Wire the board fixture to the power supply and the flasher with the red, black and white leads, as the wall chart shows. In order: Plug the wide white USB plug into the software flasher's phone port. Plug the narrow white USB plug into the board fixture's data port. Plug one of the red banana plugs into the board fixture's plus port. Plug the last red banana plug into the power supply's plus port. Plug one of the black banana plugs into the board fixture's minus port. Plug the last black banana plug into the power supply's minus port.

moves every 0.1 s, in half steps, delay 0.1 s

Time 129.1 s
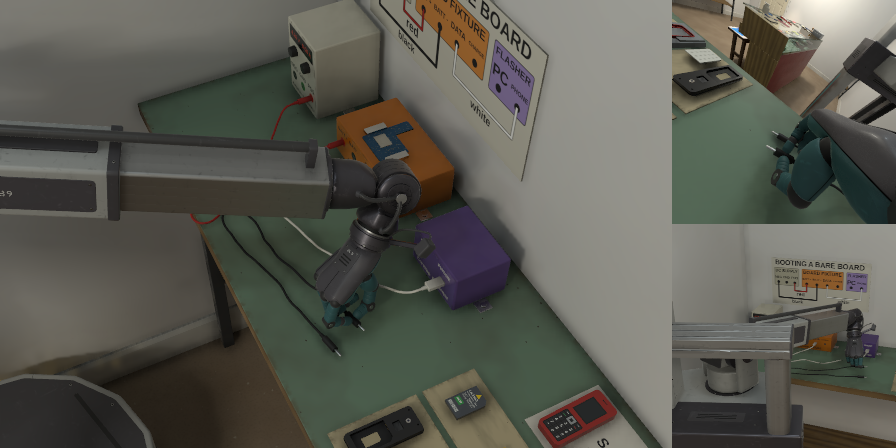C549 R505782445510599489419502442000t518537604i519557604m507532577r492529569l484530560e496729468

R500494502m500499496r500500496l500500498
hold
Rm500500497r500500497l500501499
hold
hold
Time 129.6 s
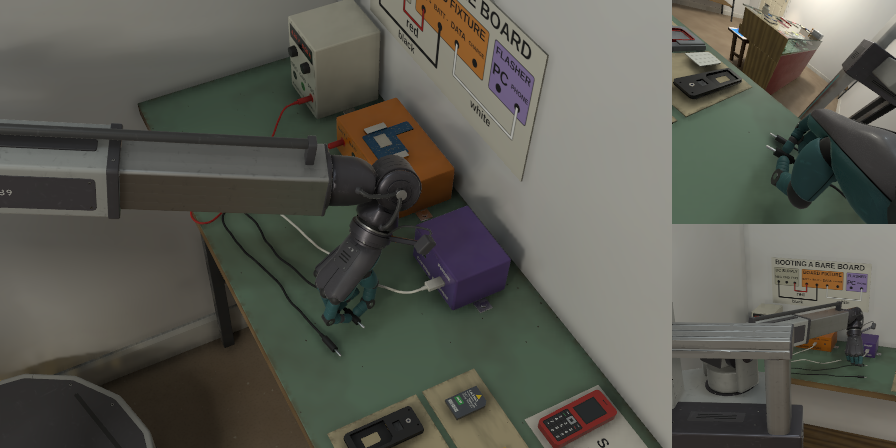C549 R505780445510599489419502442000t518537604i519557604m507532571r492528565l483531557e495727468

R497488518500490498500t501509495i502491494m500501499r500501498l501500501
R493476539500478498500t501511493i502489492
R486472555500470498500t502512493i503488492
R485474565502466496500t501512493
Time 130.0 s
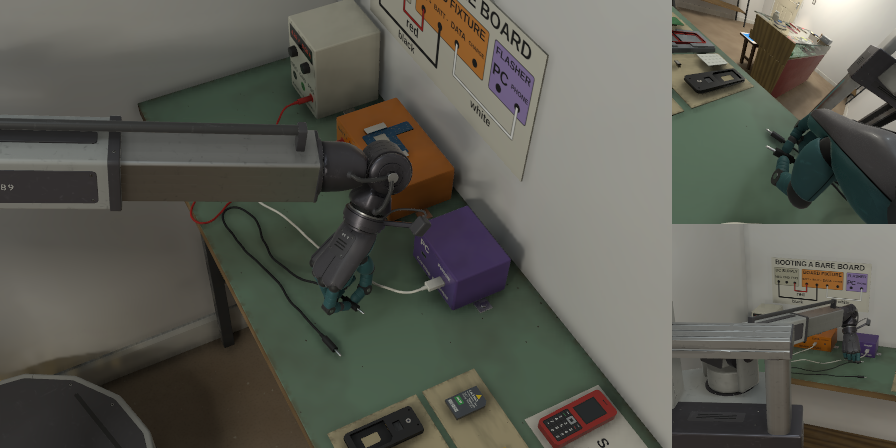C549 R503776452513599490428503431000t518537604i521556603m507533570r492529565l483531557e490723476

R485478571502464496500
R486484575502462496500
R484490579502462498500
R482492582502464498500
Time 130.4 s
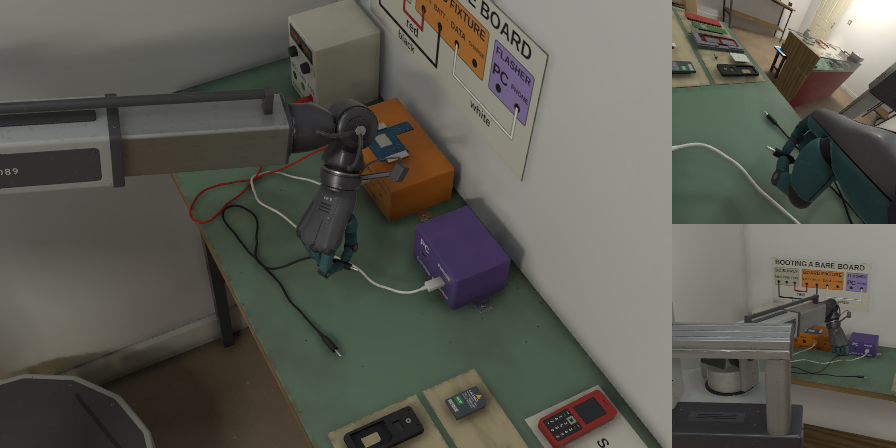C549 R501773467517598495447505415000t517537604i519556603m507533570r492529565l483531557e481720487

R484494583504464498500t502513492i502490494
R484498583504464498500
R482502586504464498500
R482504586504462498500
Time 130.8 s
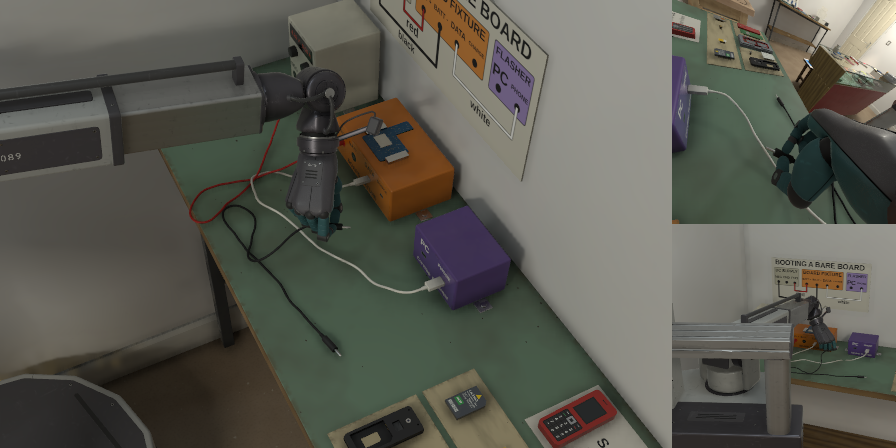C549 R497772488519598503477508403000t517537604i520556603m507533570r492529565l483531557e467718506

R486504585504462498500
R488506585504464498500
R490508585506464498500
R494512583506464500500
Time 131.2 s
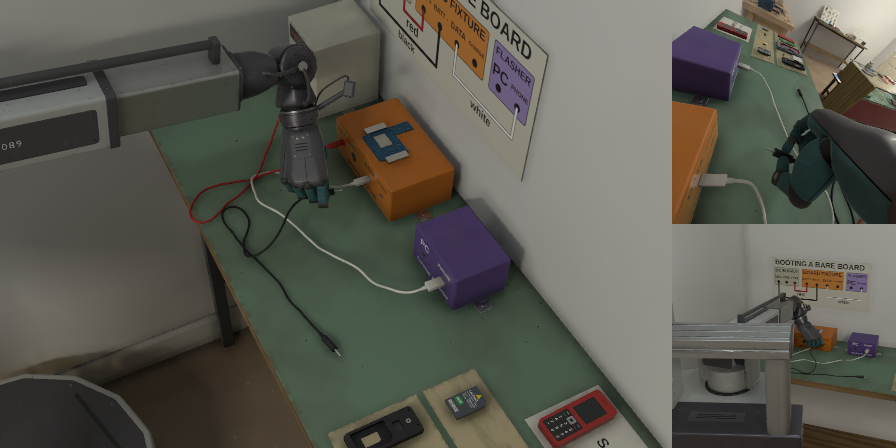C549 R494773505519598510502510400000t517537604i520556603m507533570r492529565l483531557e459719515

R500518580506462500500
R506522574504464500500t502513490
R510522555504472500500
R513520533504482500500
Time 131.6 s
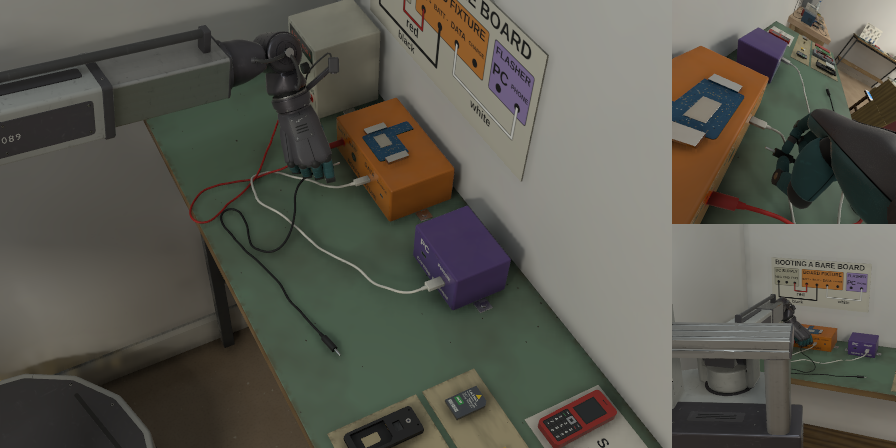C549 R494777523516597517528512405000t518538604i520556603m507533570r492529565l483531557e454721526

R511516517504488500500
R511512509502492500500
R508506505
hold
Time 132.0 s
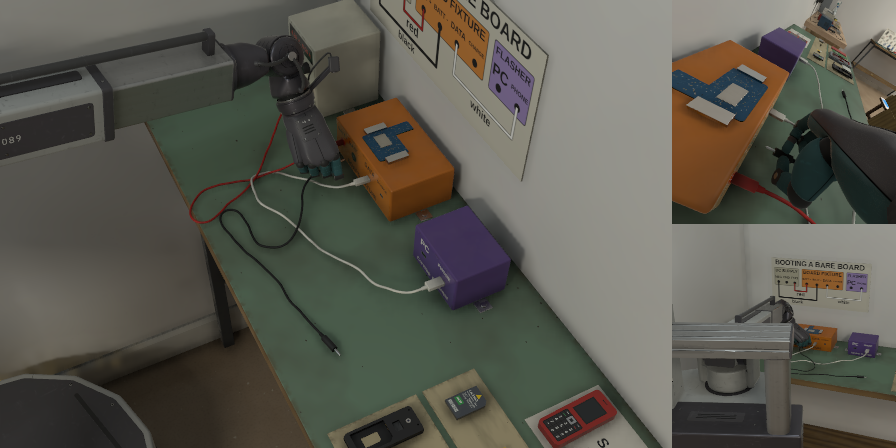C549 R497780526514597520536514408000t518538604i520556603m507533570r492529565l483531557e455724528

R502502500
hold
R502500500500498500500
hold
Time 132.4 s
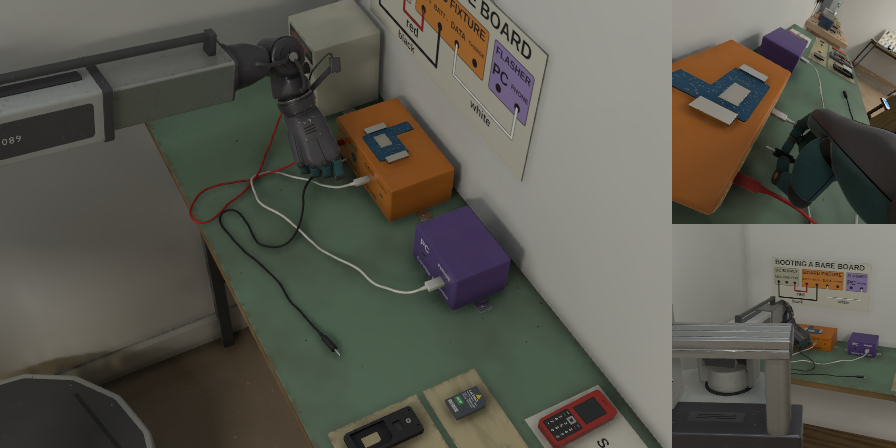C549 R497780527514597520537514408000t518538604i520556603m507533570r492529565l483531557e455725528

hold
R506500504t503513490i501491495
R513500507
R515500507
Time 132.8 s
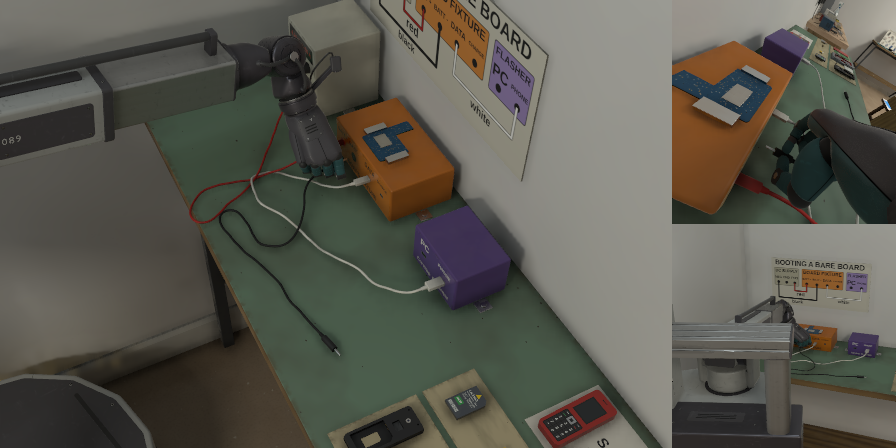C549 R498780527514597520537514408000t519538604i520556603m507533570r492529565l483531557e456725529

R514500505
R510498505
R508498505
R506498504
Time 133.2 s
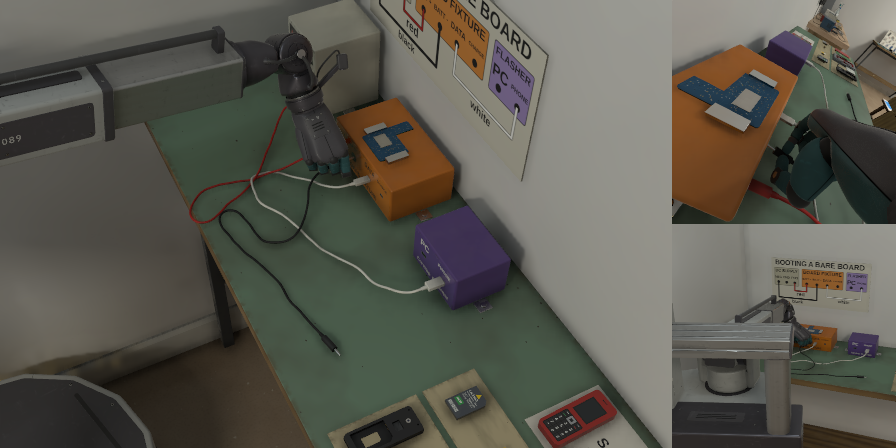C549 R500780528514597520537514408000t519538604i519556603m507533570r492529565l483531557e458725529

R506498502500502500500
hold
hold
R500500500
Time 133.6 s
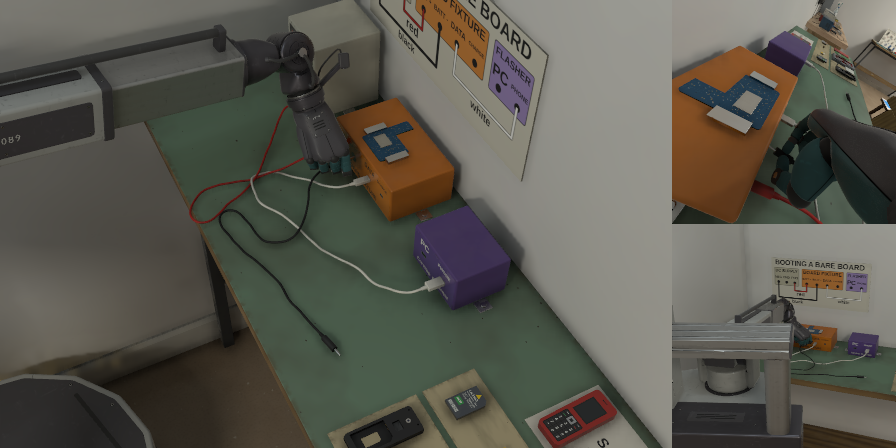C549 R501780528514597520536514408000t518538604i519556603m507533570r492529565l483531557e459724530

R496500498500498500500
R494502496500494500500
R492504495500490500500
R494504496500490500500t501512491i501492496m500500499
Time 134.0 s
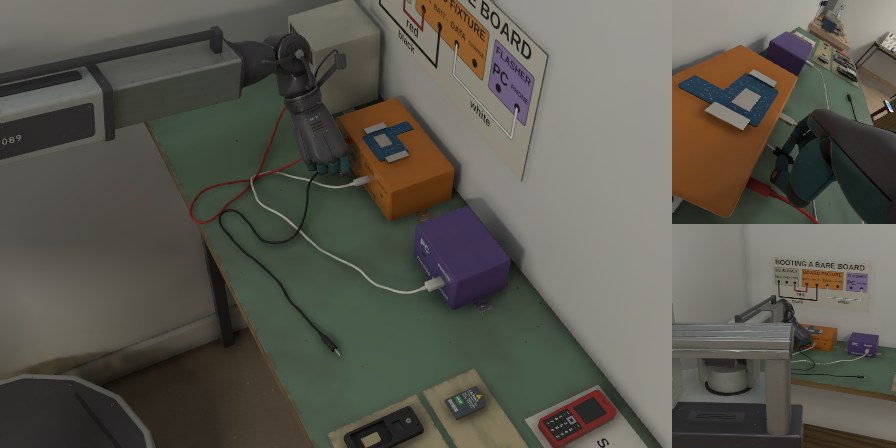C549 R499780528514597520539514409000t519538604i519556603m507533570r492529565l483531557e457724529

R496502498500494500500t500508494i500496498
R500502498500496500500t500506495
Ri501496498
R500500500
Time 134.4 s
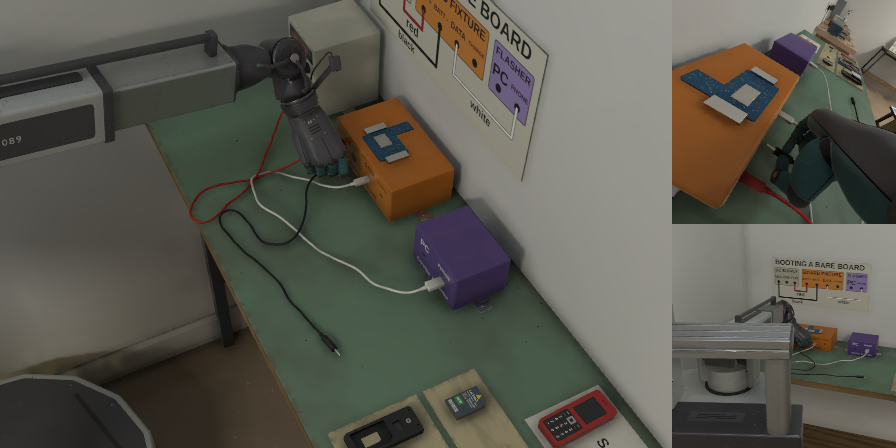C549 R499781527513597521544514411000t519538604i519557604m507533570r492529565l483531557e455725527

hold
hold
hold
R506502504
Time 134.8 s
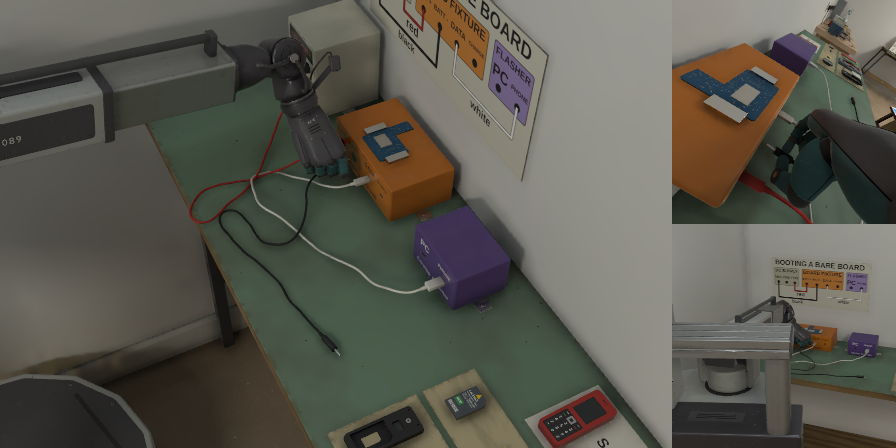C549 R498781528513597521544514411000t519538604i519557604m507533570r492529565l483531557e455725527

R511502507
R510500505
R508500503
R506500502
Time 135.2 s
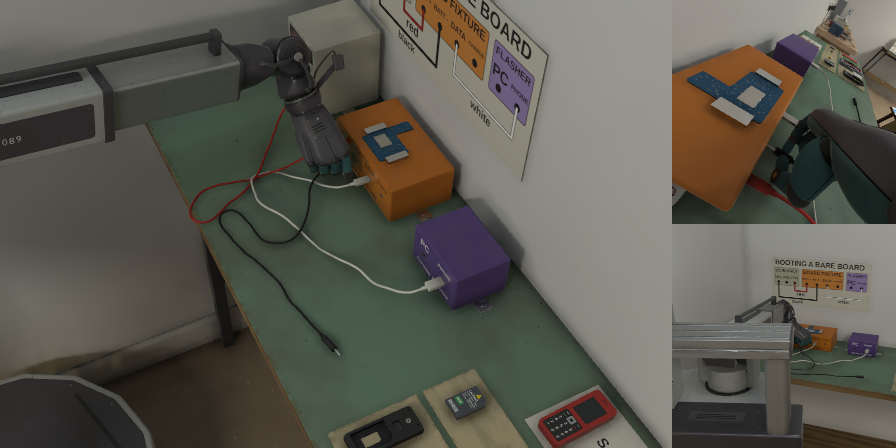C549 R500781529513597521544514411000t519538604i519557604m507533570r492529565l483531557e457725528

R506498502500498500500
hold
hold
hold
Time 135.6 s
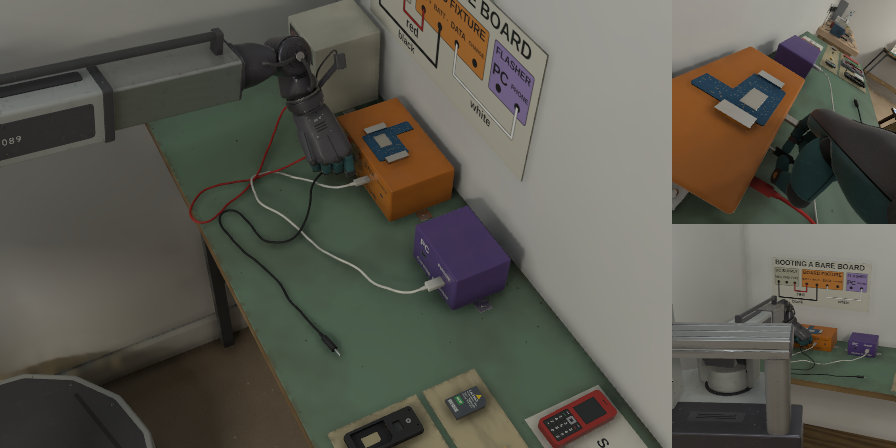C549 R501780529513597521544513411000t519538604i519557604m507533570r492529565l483531557e458725528

R506496502500498500500t500509494i501492496m500500501
R508494503t501511492i502490494
R510496503t501512491i502488493
R510498503500498500500t502515490i502486492
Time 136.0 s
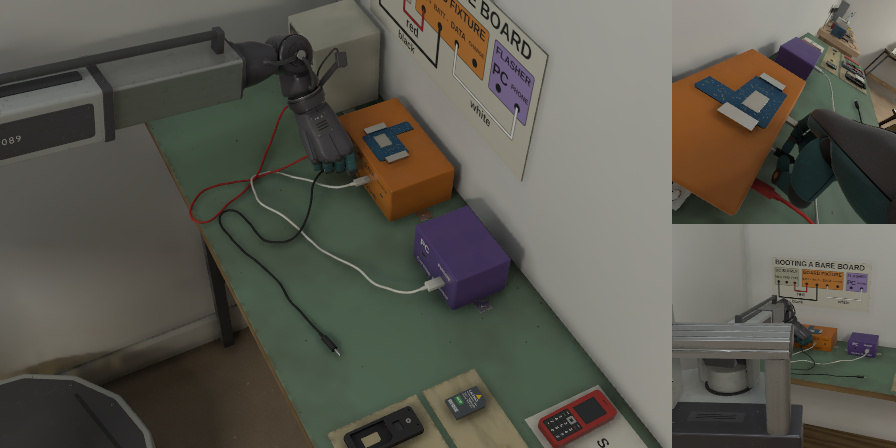C549 R502780529512597521545513412000t518538603i521557604m507533570r492529565l483531557e458724529

R510500505t502517488i501485490
R511500507t504519485i502484488m500500499
R513500507t504521483i503483487
R512502505t505523480i504481485
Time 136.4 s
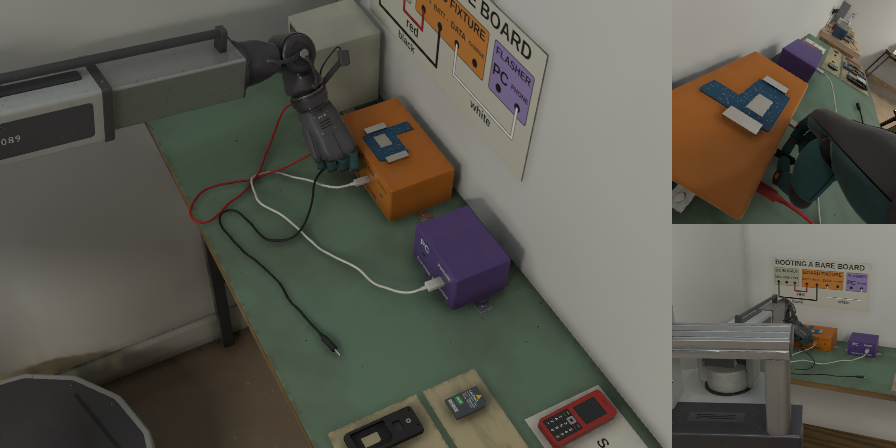C549 R503779530512597521546513412000t517538604i519555603m507533570r492529565l483531557e459724529

R515502507
R515502507
hold
hold
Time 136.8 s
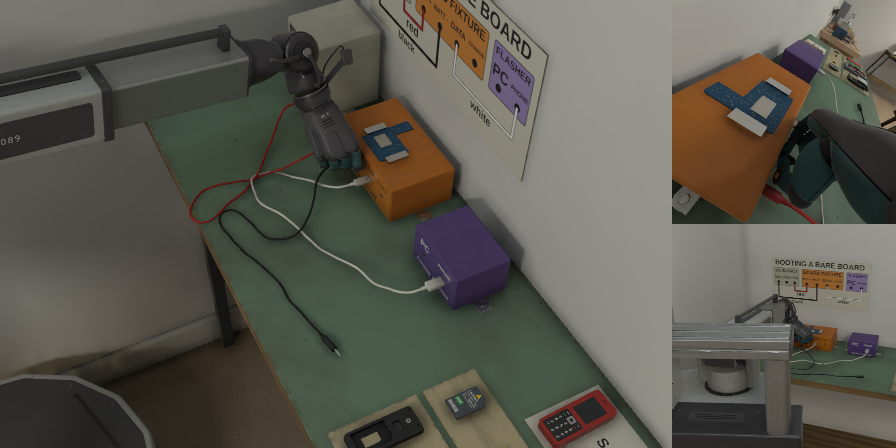C549 R504779530512597521546513412000t517538604i520556604m507533570r492529565l483531557e461724530

R502502500
R496502496
R496500496
hold
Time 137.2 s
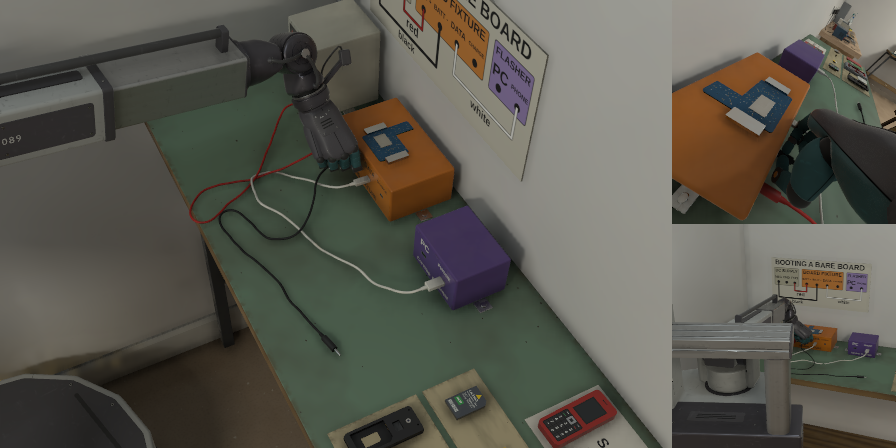C549 R504779530513597521546513412000t519538605i520555604m507533570r492529565l483531557e460724529

hold
R500500498t502513491i502490493r500500499
R502500500t500499500i500499500r500500501l501500500
Ri500501500r499500500l500500499
R500500498t500499500r500500499l499500500
R498494496t500499500i500501500r500500499l500500501
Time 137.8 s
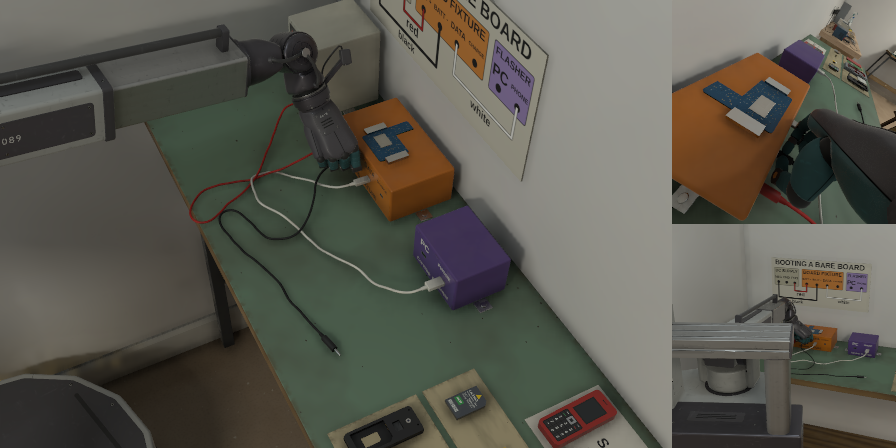C549 R504779530512597521546513412000t519537605i519556604m507533570r492529565l484531556e460724529

R493484492t500499499i500501500l500500501
R483474487t500495500i500505501m500500501r500500501
R473468484t500492499i499508501m500501508r500500505l500499505
R475474486t499490501i498510501m500502509r499501509l500501509
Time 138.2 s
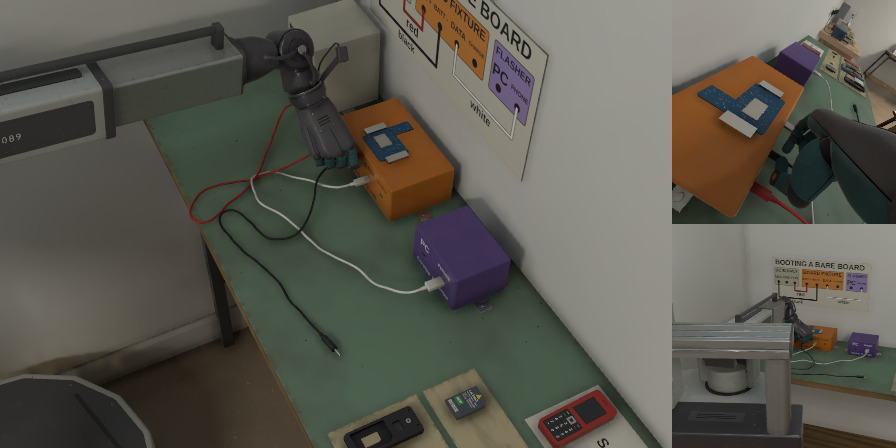C549 R501775528512597521546513412000t519534605i519560604m507532570r492529565l483531557e456719527

R483482491t499494501m500502509l500500506
R490490495t499498499m500503508r499501506l500500504
R492496497m500501503l500500505
Rt500501499m500501503r500501504l500502506
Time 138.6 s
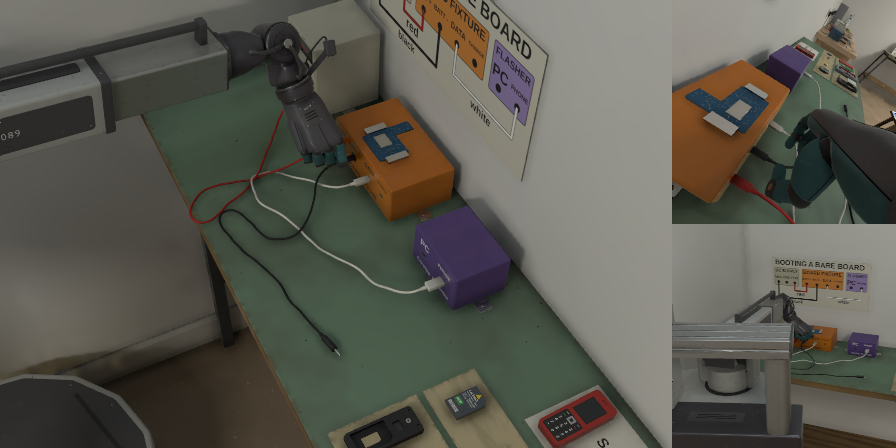C549 R497771526512597521546513412010t518526605i518568605m507535580r491530574l483531564e453717525

R500500500m499501503l500501503
Rl500501502
Rr500501500l500501502
R502500498500502500500t500502500i500498500m500500503
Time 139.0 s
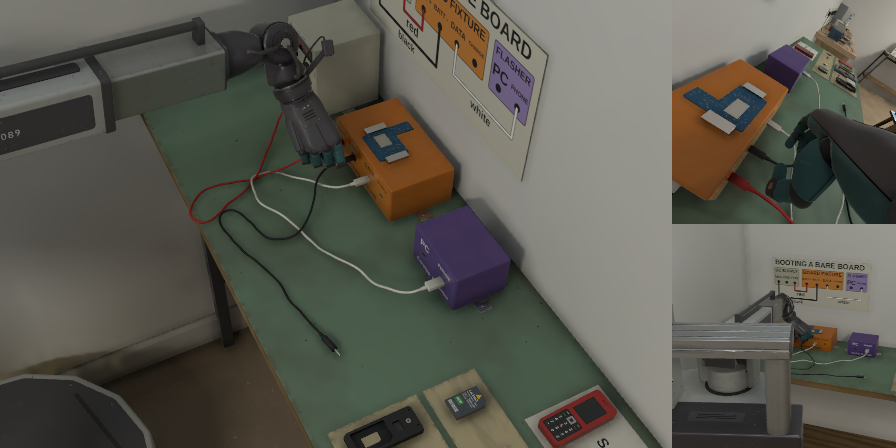C549 R496771526512597521546513412010t518527604i517569605m506536585r491531578l482532569e453717525

R503498484502510498500t500502499i501497499m500500502
R506494469502520494500t500507498i501493497m500499498r500499496l500499498
R507494453500526494500t500501500i500498500m500501500r500500499l500500501
R506494441500530494500t500505499i500495498m500500498r500499497l500500499
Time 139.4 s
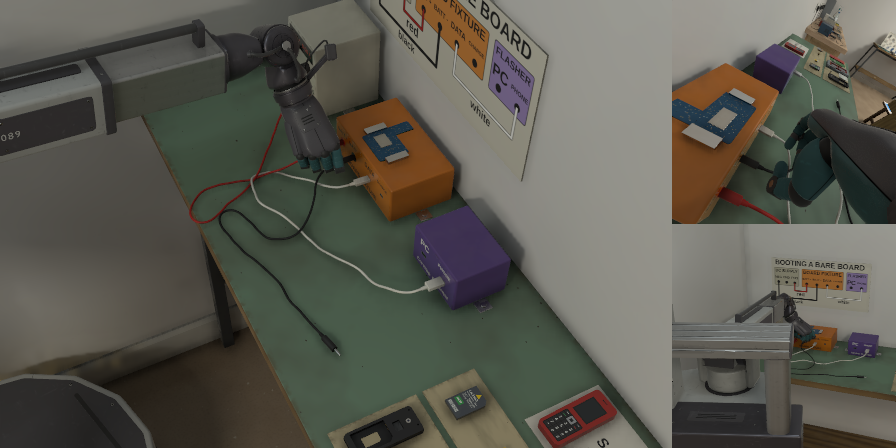C549 R497770519518596520534513407003t518532603i518564604m506535585r492531577l482532569e453717522

R503496434498534494500t500497501i500503501m500501502r500500501l500501502
R503496428496534496500
R502496424496534498500
R502498422496534500500
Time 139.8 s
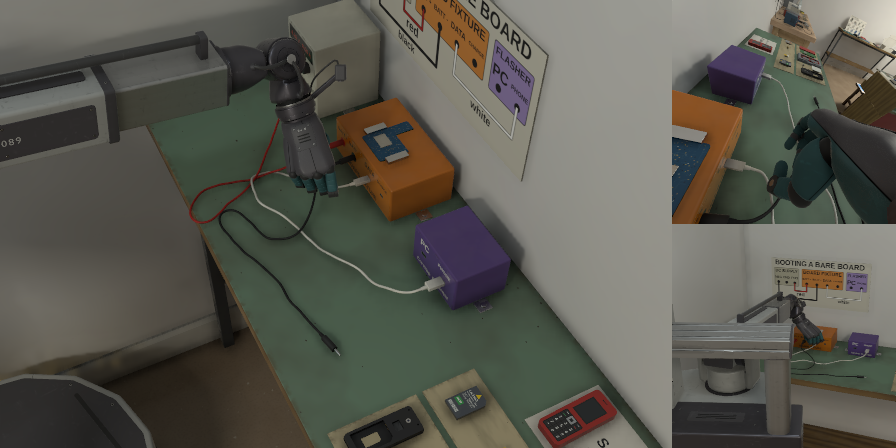C549 R498769505525596514513511401007t518530604i518566604m506536586r492531578l482532570e455717516

R500498418496534500500l500500501
R498498416496534502500
R498500414496534504500
R497500412496534504500
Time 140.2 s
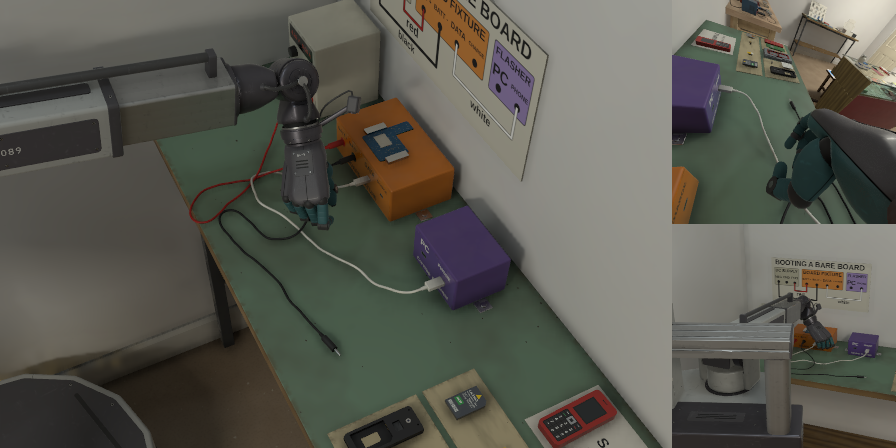C549 R497769486527596505487509401008t518529604i518566605m506536587r492531578l482532570e460716504

R497502410496534504500
R497502412496534506500
R498504414498534506500
R498506418498534506500
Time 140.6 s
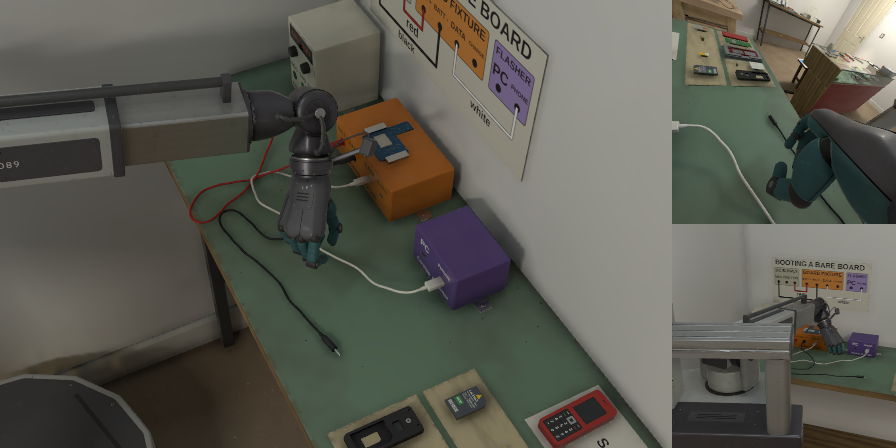C549 R496769466524597497461507408008t518529604i518566605m506536587r492531578l482532570e466717490

R498508422498532506500
R501512428498532506500
R501516436498534506500
R500518444498532506500
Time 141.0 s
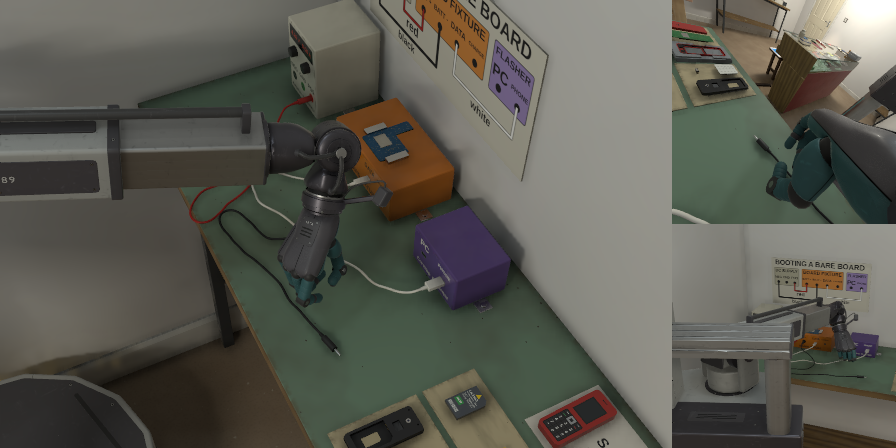C549 R495772447517598491436504423008t518529604i518566605m506536587r492531578l482532570e476719472

R501518462500526506500
R502516480500518504500
R503512490500512504500
R502510498500508502500
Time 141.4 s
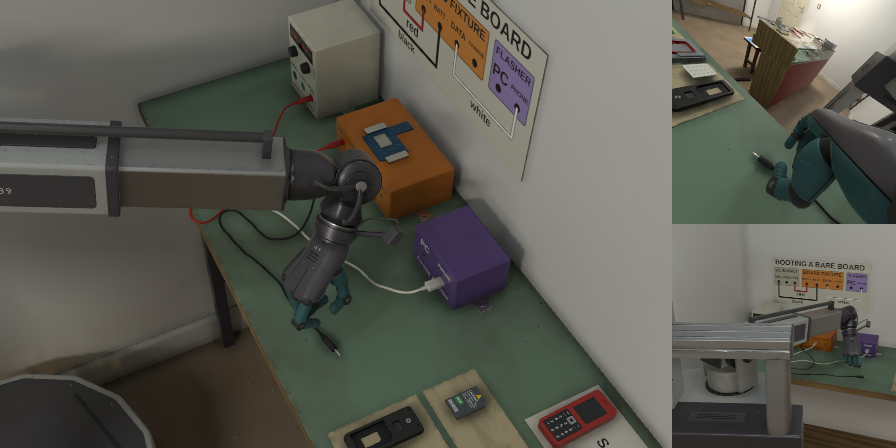C549 R495775441513599489426502433008t518529604i518566605m506536587r492531578l482532570e481722466

R502506500
R500502500
hold
hold
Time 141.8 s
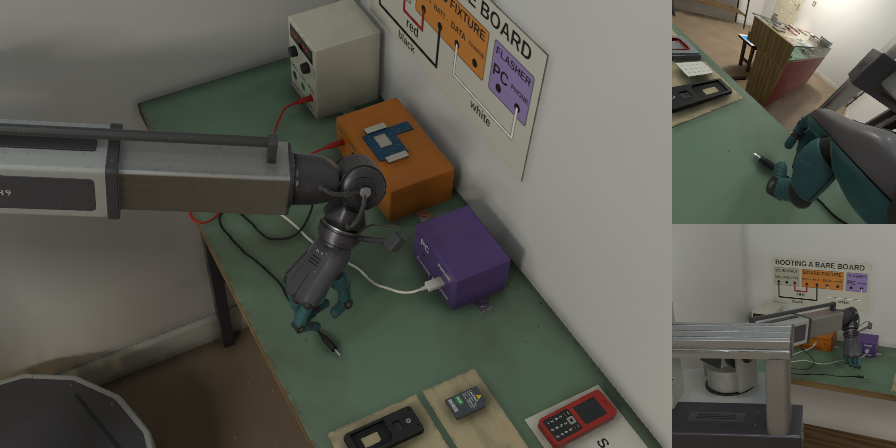C549 R495776440512599489424502435008t518529604i518566605m506536587r492531578l482532570e483723465

hold
R502514498500506502500
R504528496500510502500
R506538496500510500500
R506540496500508500500
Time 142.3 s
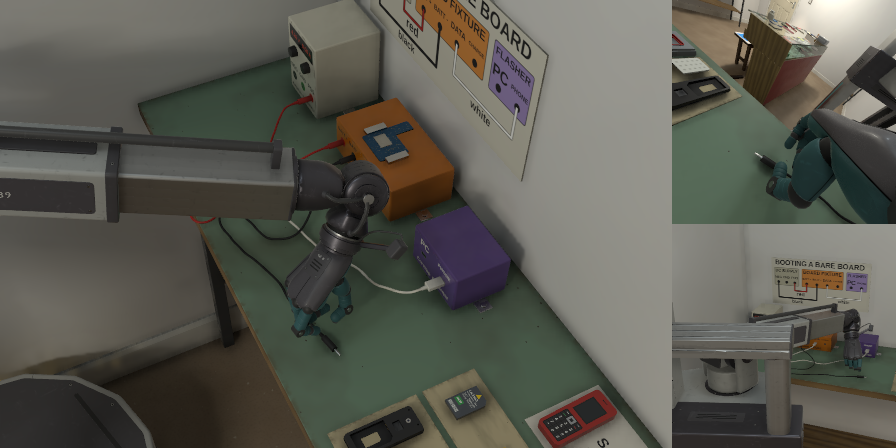C549 R495779440511599489422501438008t518529604i518566605m506536587r492531578l482532570e484726464

R504536496500504500500
R502526498500502500500
R502516500
R502510502
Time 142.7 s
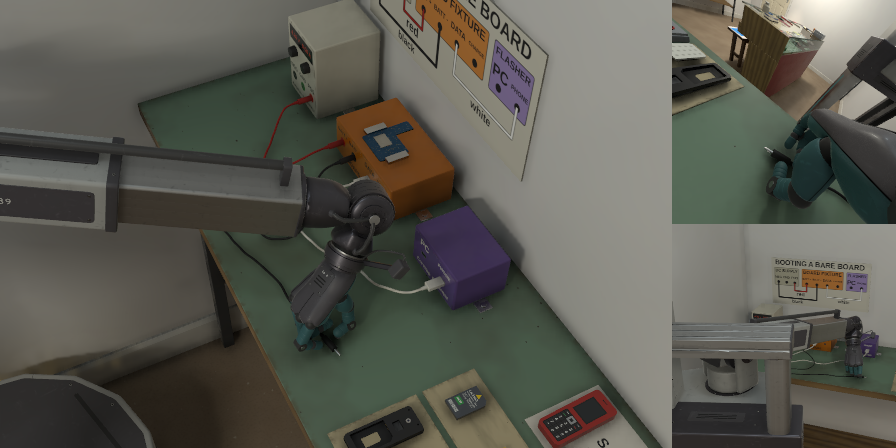C549 R496787438510599488419501441008t518529604i518566605m506536587r492531578l482532570e486733463

R500508502
R500506502
Ri499500501
hold
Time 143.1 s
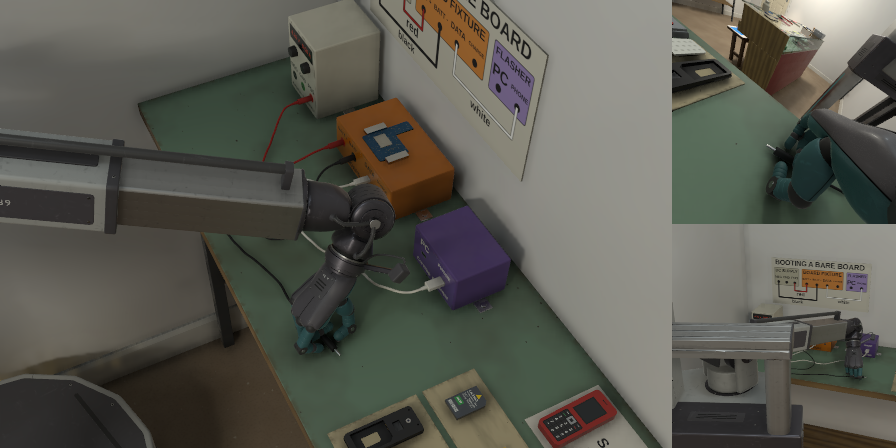C549 R496789438510599488419501441008t518529604i518566604m506536586r492531578l482532570e486734463

hold
Rt499500501i499501502
R502506502
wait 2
R500506502t499500500i499502502
R500504502t500502500i500499501
Rt500505500i501496500
hold
Rt500504500i500496500
R502502502i500496499
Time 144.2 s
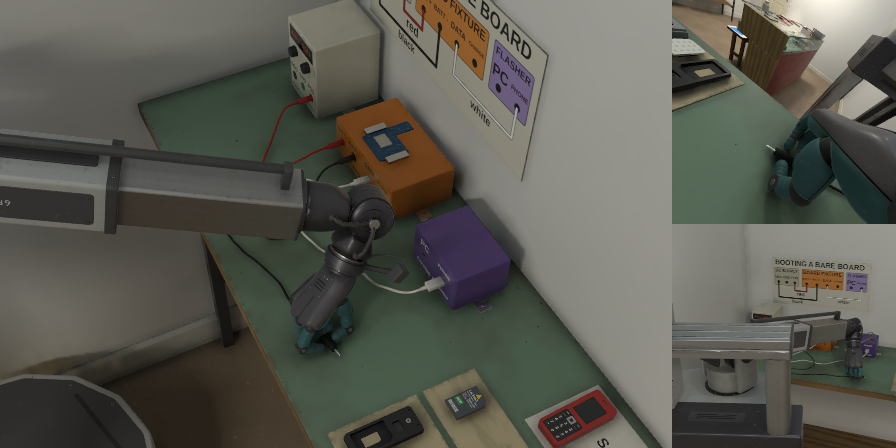C549 R496789438510599488419501441002t518532604i519562604m506536586r492531578l482532570e486734463

Rt500502500i500496499
Rt500502500i501496499
Rt500503500i501496499
Rt500501500i500500501
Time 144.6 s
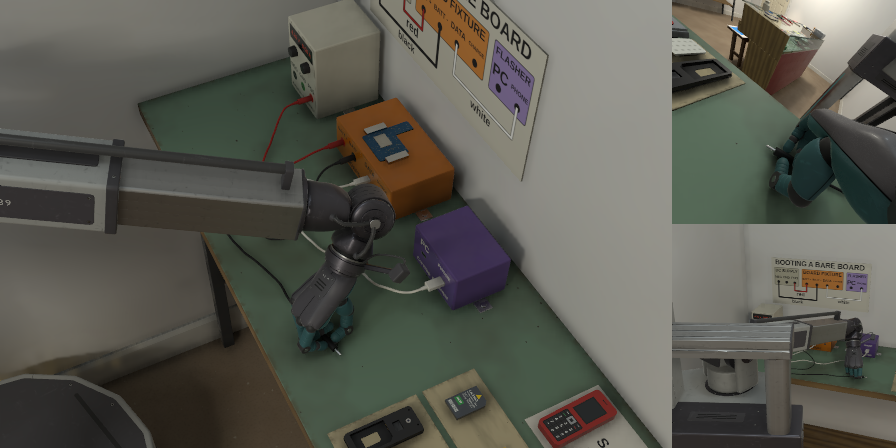C549 R496789438510599488419501441000t518535604i519558604m506536586r492531578l482532570e486734463

R500498502t500501499i500498499m500499499r500500499l501500499
R500494502t500504497i500496497m500498496r500499496l501499496
R502488502t500505497i501494496l502499496
R502482500m500498496r500499496l502499496
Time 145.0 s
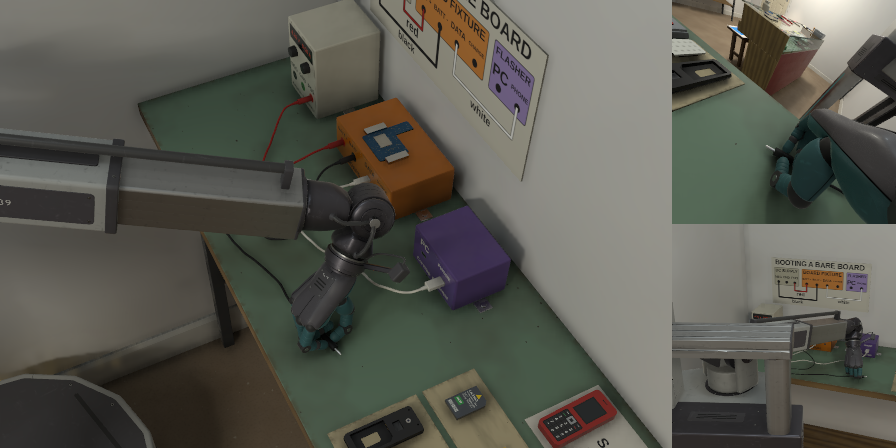C549 R496788439510599488419501441000t518536603i519557603m506536585r492531577l482532569e486734463

R500478500t500505498i501494497m500498496r500499496l502500496
R500476502m500498496r500499496l501499496
R500476502i501494497m500499496r500499496l501499496
R500478502t501505497m500499496r500499496l500499496
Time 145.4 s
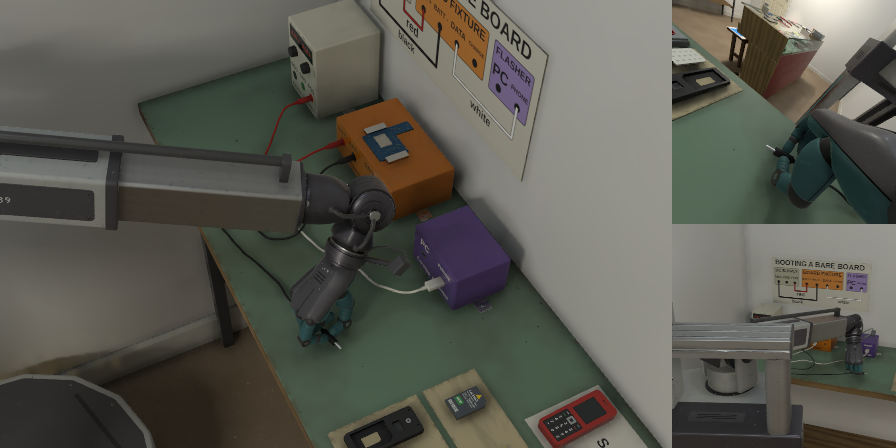C549 R496784438510599488419502441000t518537604i519557603m506533580r492530573l484531563e486730463

R500486500m500499496r500499496
R502494500m500499496r500499496l500500498
Rm501499496r500499496l500501498
hold
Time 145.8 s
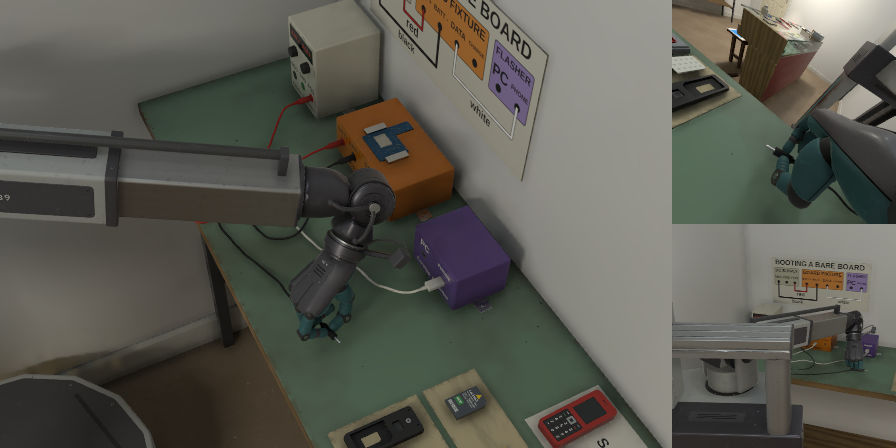C549 R496780438510599488419501441000t518537604i519557603m506532576r492529569l483530559e486727463

R500500502m500500497r500500496l500501499
hold
R498498506t501507496i502492496m500501498
R492490529502490498500t501510493i502489493r500501498
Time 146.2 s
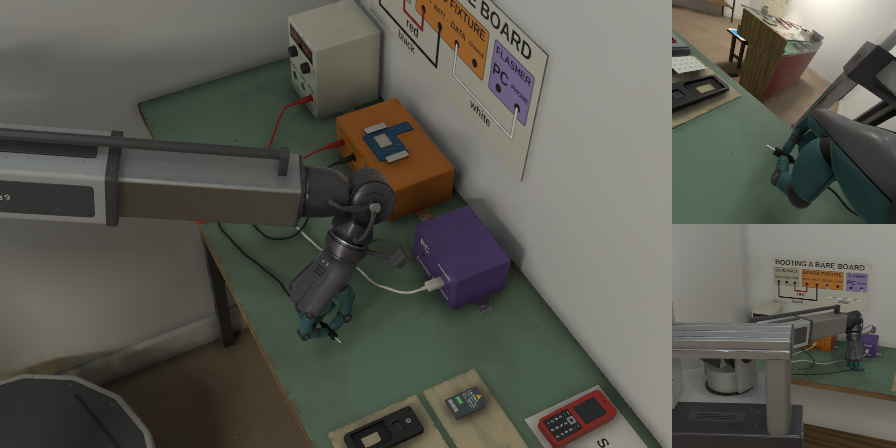C549 R496780439510599488419501441000t518537604i519557603m507532572r492528565l483531557e486727463

R484480555504480494500t501511493i502489493
R478476576504476494500t501512492i501488492m500500499
R473476590506472494500t501513492
R473482594506472494500
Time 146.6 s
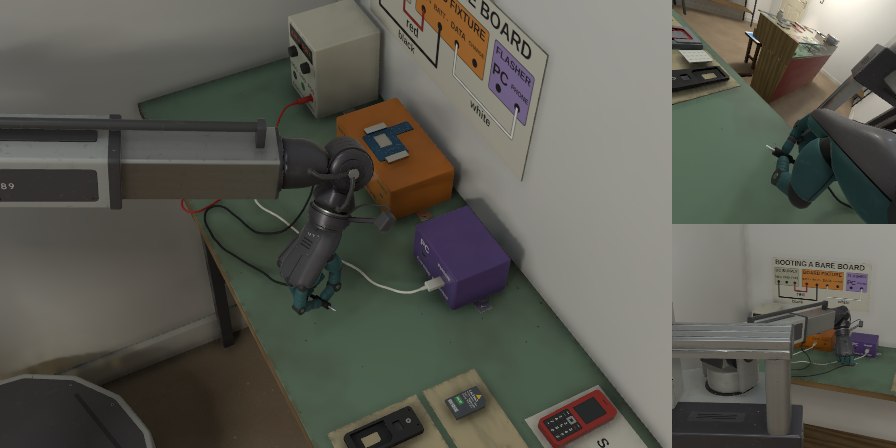C549 R492776452516599493429506430000t518537604i520555603m507532570r492529564l483531557e479723473

R473486596506472496500
R475488596506474496500
R475490596508474495500
R475492596508474495500
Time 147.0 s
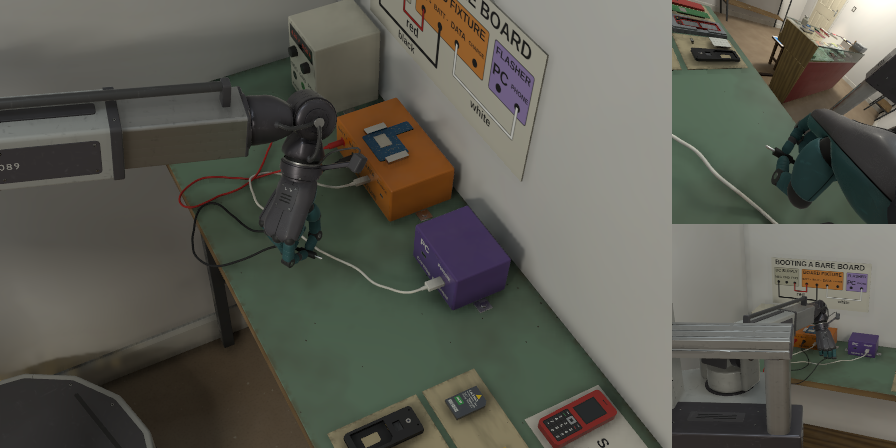C549 R487773474521598500446512417000t518537604i520556603m507532570r492529564l483531557e466719490

R475494596506476496500i502489494
R477498598508476495500
R477498598508476497500
R475498596508476497500
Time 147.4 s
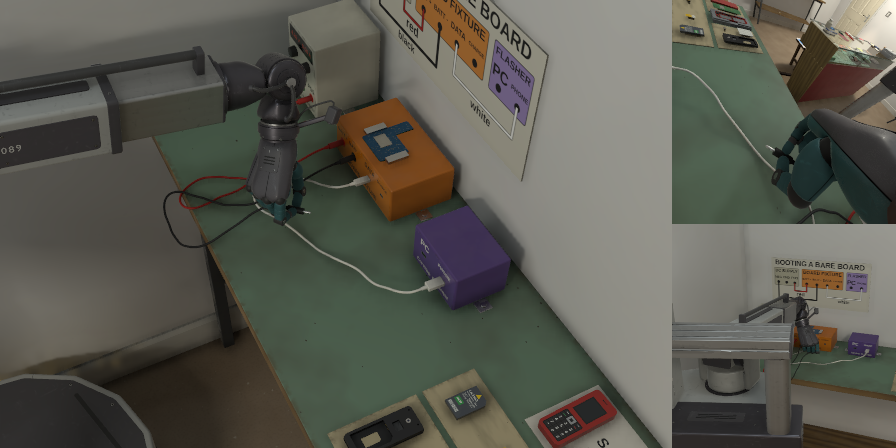C549 R481772496523597509463517409000t517537604i519555603m507532570r492529564l483531557e455716506

R475500596508476497500
R477502596508476499500
R479502596508476499500
R477502594508478497500
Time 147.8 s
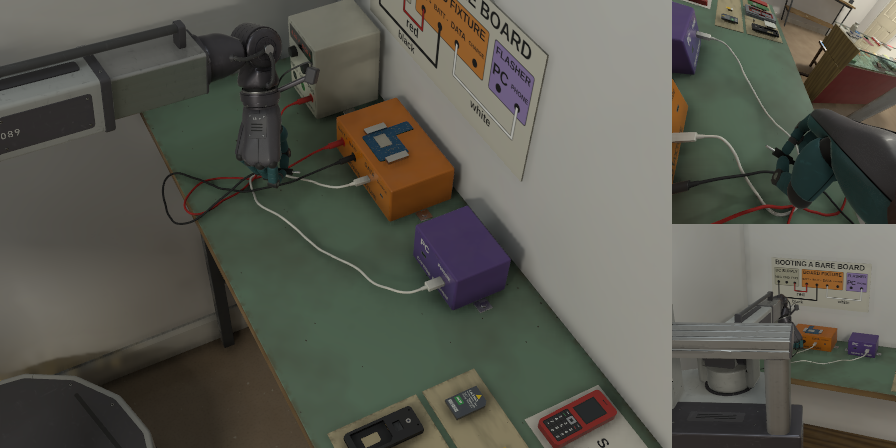C549 R476772518522596518481522404000t517537604i519555604m507532570r492529564l483531557e446715521

R477502596508478497500
R479504596508476499500
R479506596508476499500
R479506596508476499500
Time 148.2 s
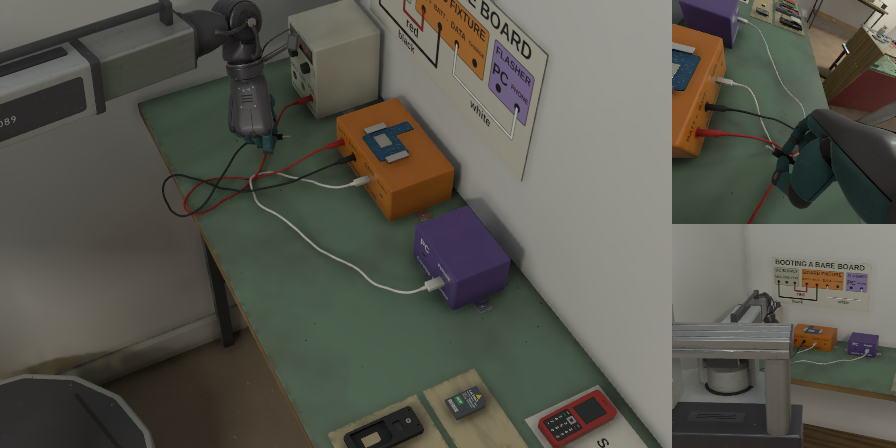C549 R471772540520594526499527404000t517537604i519555604m507532570r492529564l483531557e439715536

R479506596508476501500
R481508596508476501500
R483510596510474501500
R485514595510472501500t502513490i502490493l501500500
